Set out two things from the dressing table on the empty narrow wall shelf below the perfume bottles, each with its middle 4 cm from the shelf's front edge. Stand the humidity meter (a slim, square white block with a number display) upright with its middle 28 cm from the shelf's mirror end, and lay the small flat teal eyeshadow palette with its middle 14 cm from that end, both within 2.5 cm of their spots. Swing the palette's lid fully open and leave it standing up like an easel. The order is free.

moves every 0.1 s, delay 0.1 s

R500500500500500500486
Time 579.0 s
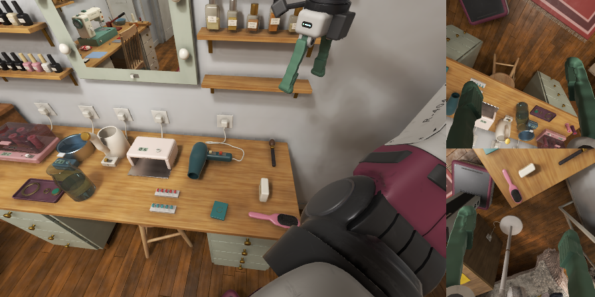C547 R540556346500600500578500563100e583518304 L407557227500600500422500438100e416504168

R499513504499493499500
R498533510498482496500
R497546513498475496500
R495550513498473497500
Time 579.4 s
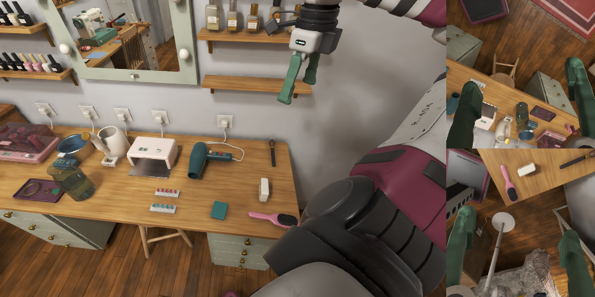C547 R540566349503600498565499576099e583524309 L407557227500600500422500438100e416504169

R491550510499473498500
R488548507500473500500
R486547504501474502500
R483547502501475503500
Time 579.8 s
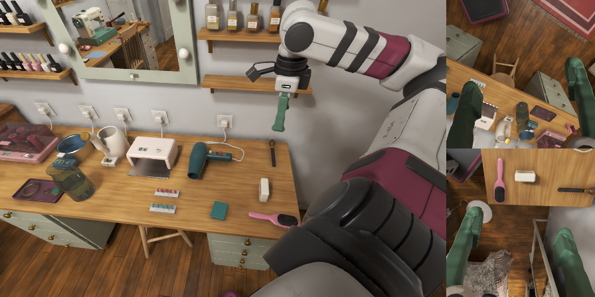C547 R535591353505600499524500597086e583548319 L407557227500600500422500438100e416504168

R480546500502475504500
R478546500503476506500
R476546498504479507500
R474544496505481508500
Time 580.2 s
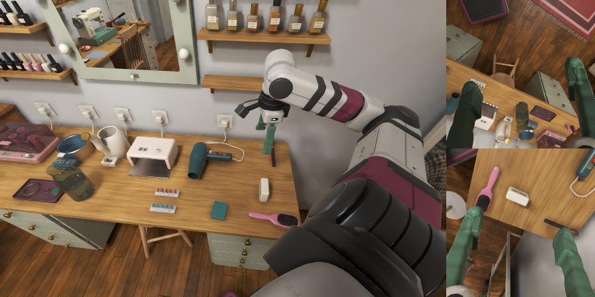C547 R525611352497600503488497599086e579575321 L407557227500600500422500438100e416504168

R473543495505485509500
R473542495505489509500
R475543495504494508500
R478543495503500506500
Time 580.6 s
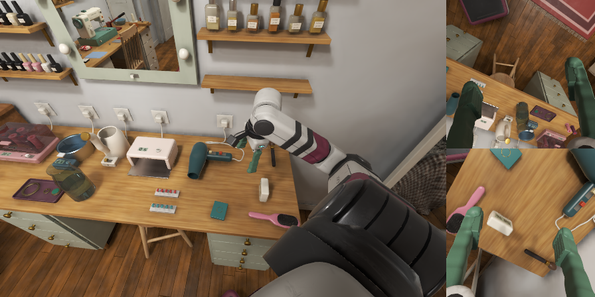C547 R515628351484598507472488595086e572596315 L407557227500600500422500438100e416504168

R481545494501506503500
R484547491498511500500
R486547488495515497500
R487546484493518495500
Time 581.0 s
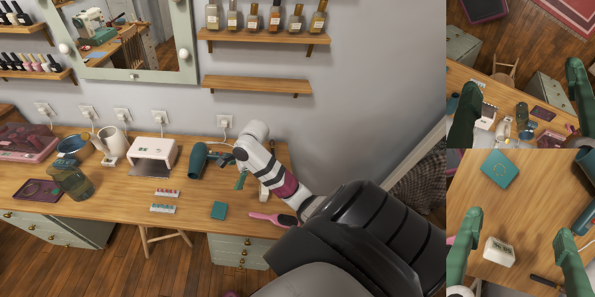C547 R506651347482598507486490599086e549622297 L407557227500600500422500438100e416504168

R487545481493520492500
R486544478494522490500
R486536479495521491500
R488524484498517492500
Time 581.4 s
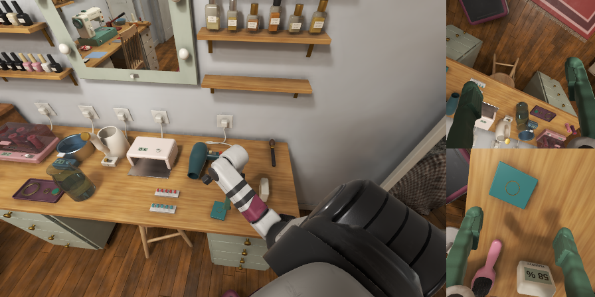C547 R500670337496600500516501599086e531628285 L407557227500600500422500438100e417504168

R493513491500510495500
R498505496
hold
R501500501500500500500
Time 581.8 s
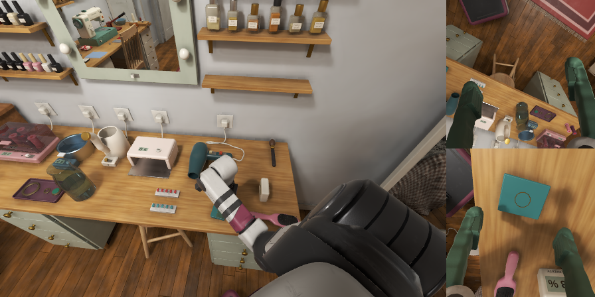C547 R498673335500600500525500597086e526628281 L407557227500600500422500438100e416504168

hold
hold
hold
R490511502
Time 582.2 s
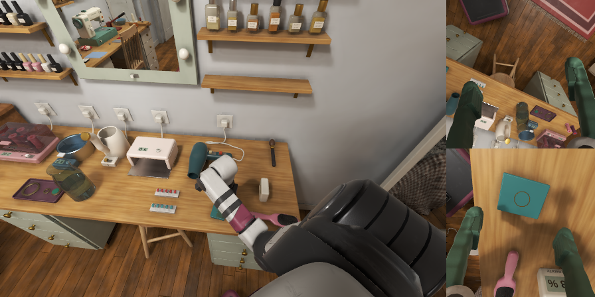C547 R498673335500600500525500597086e526628282 L407557227500600500422500438100e416504168

R481523504
R478527505
R481525505500501501500
R488521503
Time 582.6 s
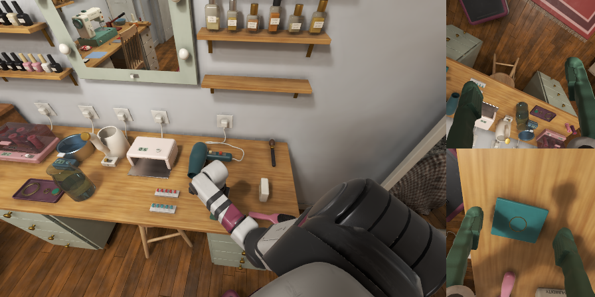C547 R490684337500600500526500597086e520626284 L407557227500600500422500438100e417504168

R496516500
R500508499
hold
R500500500
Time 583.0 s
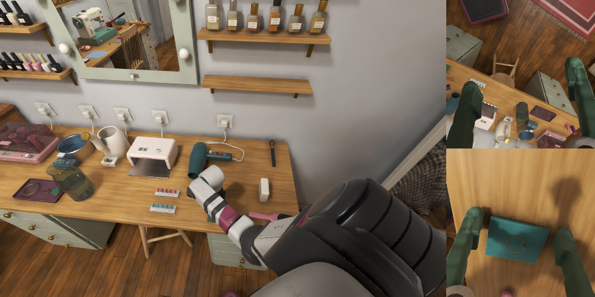C547 R489689337500600500526500597086e519626285 L407557227500600500422500438100e416504168

R500500500500500500472
hold
hold
hold
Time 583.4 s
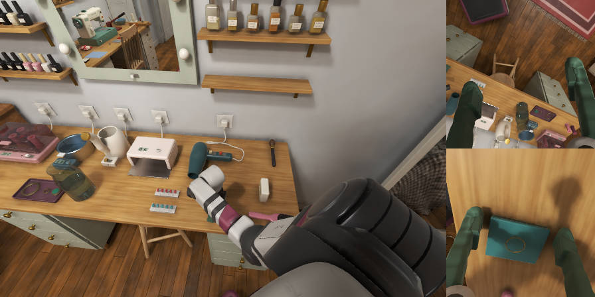C547 R489689337499600500526500597086e519626284 L407557227500600500422500438100e417504168

R500500500
hold
hold
hold
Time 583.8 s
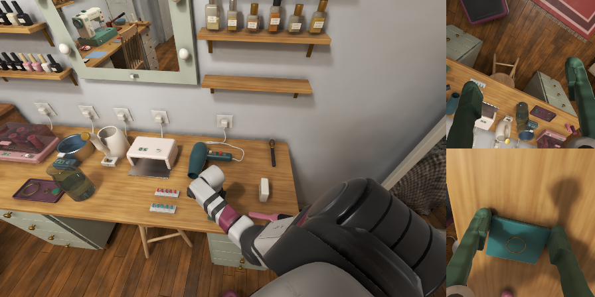C547 R489689337499600500526500597069e519626285 L407557227500600500422500438100e416504168

hold
hold
hold
hold
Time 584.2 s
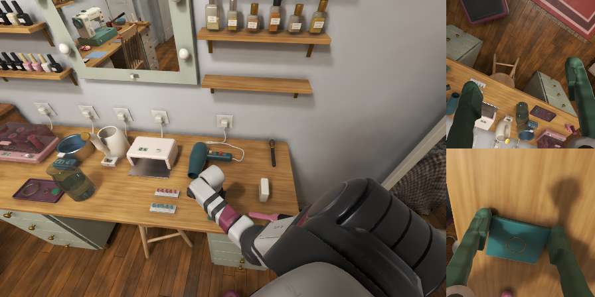C547 R489689337499600500526500597069e519626285 L407557227500600500422500438100e416504168

R500481501 L501502504506493491486
R498461501 L501505509513487481500
R492454500499501503500 L499507510513485477500
R483455500498502507500 L497507510511484476500
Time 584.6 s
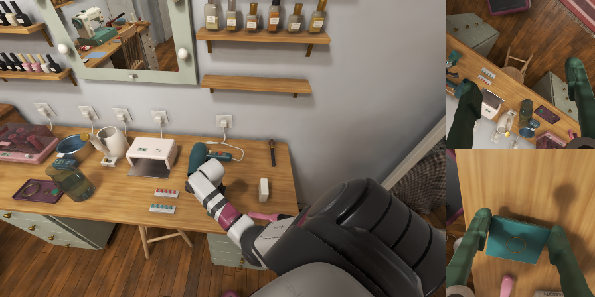C547 R487675337497600500527501596069e518626285 L407558230522596516436526428096e404518164

R473459502497502512500 L498507512509484475500
R466464504497503515500 L499506515507485475500
R470471504497502514500 L500505514503489479500e471565516
R477477502497501512500 L500505512501492485500e474557522
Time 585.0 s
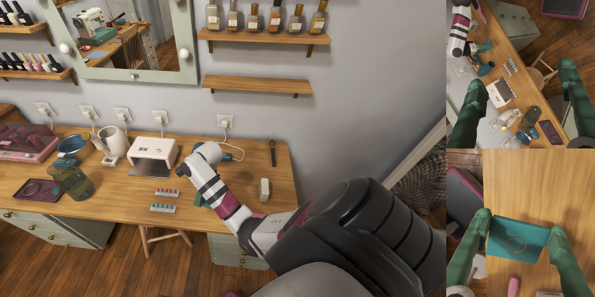C547 R476661339480598497529508595069e517625289 L406561235547582532464551422086e393537164

R479480501498500510500 L499506512500493487500
R478479501498500510500 L499505511500493486500
R472471499497499514500 L499506518498491481500
R465462498497498517500 L499509526495489475500
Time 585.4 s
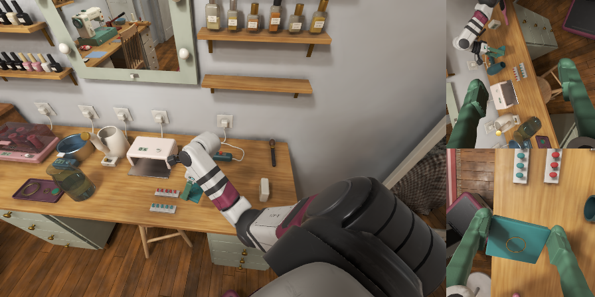C547 R464649339461592493526518595069e516622295 L405564242563567539490556418086e384563176

R462459497496498518500 L498510535492489473500
R463458496496497518500 L499509541489490474500
R465456494495496518500 L502508545487491474500
R468454492495496518500 L505506546485492475500
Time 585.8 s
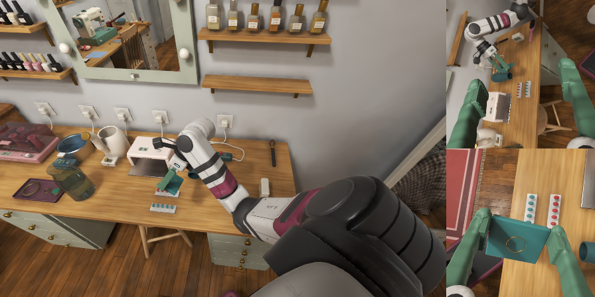C547 R450633337442580487517527595069e515619299 L405567257578547541521543412086e384579192

R470452490494496518500 L507503548483493476500
R471451488494495518500 L508502549482494476500
R474451486493495517500 L508502550483495476500
R476451485492495517500 L507502550483495476500
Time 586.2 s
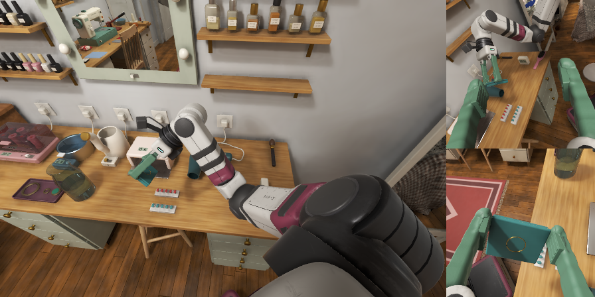C547 R436612332424561477502538592069e512614306 L408569278589525539538507408086e388590217

R478450485492494517500 L507503550483496475500
R481448484491494516500 L508504550484496475500
R484448483490494515500 L507507549485495475500
R487450484490494515500 L505510545486495475500
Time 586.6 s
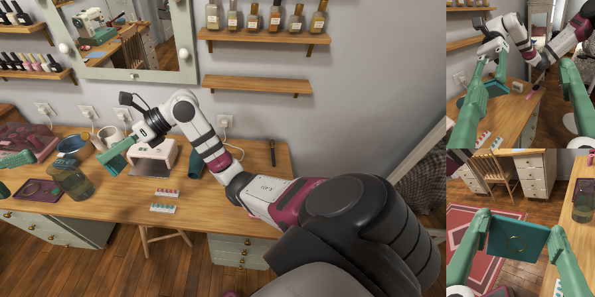C547 R426586324414535461482550585069e509607313 L412571303592496540536463414086e400592239

R491458487491495512500 L503510536490495479500
R495470491493497508500 L501509525493495485500
R498484495497498505500 L499505512496496493500
hold
